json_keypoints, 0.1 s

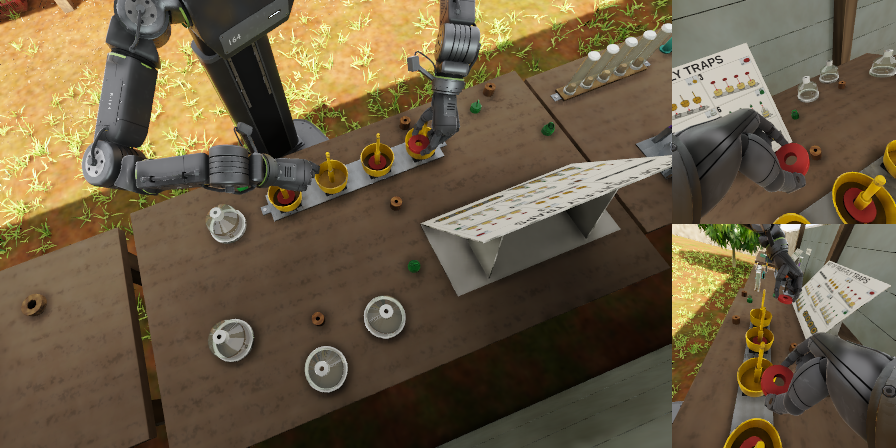R 469 -140 153, -30 30 -90, 71 71 0, 25, tips 12 13 104, 13 64 105, 5 37 57, -8 35 51, -18 34 46. L 595 94 160, -17 -39 -90, -92 40 0, 27, tips 13 -9 105, 13 -59 106, 5 -38 54, -9 -35 48, -18 -35 44. Base. Camera 866 -303 841, -34 18 -92, 64 77 -8
{"right": {"points": [504.8, -176.2, 261.7, 452.8, -155.7, 153.1, 484.7, -123.6, 153.4], "thumb": [12.5, 12.6, 104.1], "index": [12.6, 64.0, 105.1], "middle": [5.4, 37.0, 56.9], "ring": [-8.2, 34.6, 50.8], "little": [-18.3, 33.8, 45.6]}, "left": {"points": [615.7, 141.2, 268.8, 573.5, 103.8, 160.2, 616.8, 84.7, 160.3], "thumb": [12.6, -8.6, 104.5], "index": [12.9, -59.5, 105.5], "middle": [5.2, -37.5, 53.7], "ring": [-8.7, -35.4, 48.3], "little": [-18.3, -34.9, 44.1]}, "base": [0.0, 0.0, 0.000]}

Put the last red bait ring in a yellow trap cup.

{"right": {"points": [502.9, -175.9, 262.7, 456.3, -150.0, 154.2, 477.5, -128.7, 154.3], "thumb": [12.6, 17.9, 103.5], "index": [13.0, 59.0, 104.5], "ring": [-8.2, 34.6, 51.0], "little": [-17.6, 33.1, 45.3]}, "left": {"points": [613.8, 141.7, 270.1, 578.8, 101.2, 161.5, 607.9, 88.4, 161.6], "thumb": [13.1, -16.1, 104.1], "index": [13.6, -52.4, 104.0], "middle": [5.2, -37.6, 53.7], "ring": [-8.7, -35.5, 48.0], "little": [-17.9, -34.1, 44.6]}}
